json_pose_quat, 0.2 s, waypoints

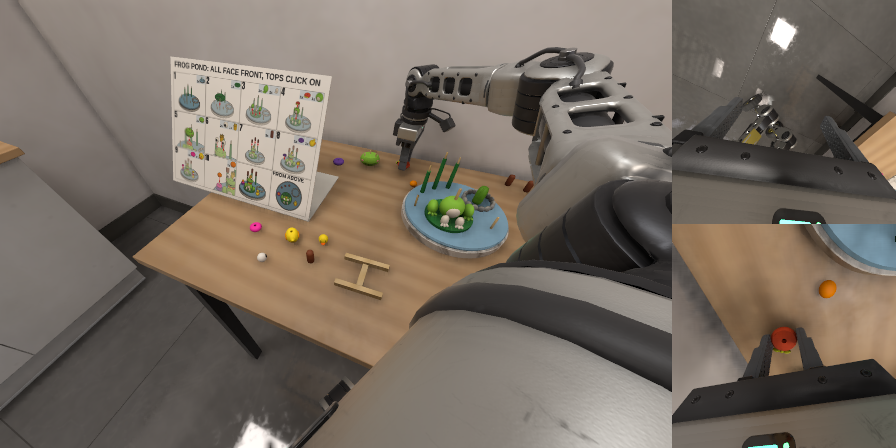R 443 -591 25, -1 0 -100, -39 92 0, 34. L 380 310 133, 0 0 -100, 70 -71 0, 110. Base. Head -40 47. Camera 102 -51 403, 53 -44 -73, -64 -77 0
{"right": {"position": [0.443, -0.591, 0.025], "rotation": [0.003, 0.200, -0.980, 0.001], "gripper": 0.034}, "left": {"position": [0.380, 0.310, 0.133], "rotation": [0.000, 0.925, 0.379, 0.002], "gripper": 0.110}, "base": [0.000, 0.000, 0.000], "head": [-0.690, 0.812]}

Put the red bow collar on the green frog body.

{"right": {"position": [0.436, -0.588, 0.061], "rotation": [0.003, 0.232, -0.973, 0.001], "gripper": 0.024}}
